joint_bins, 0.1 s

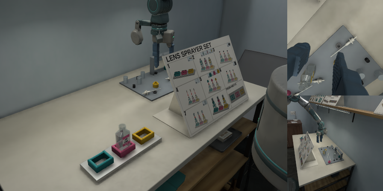R joints 3 50 91 0 39 62, 637 -29 157, 0 0 -100, 91 42 0, 44. Torso joints 321. Base. Camera 2 714 532, 61 -63 -48, -72 -70 -1

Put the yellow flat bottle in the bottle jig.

136 130 122 127 131 115 125 128 128 128 128
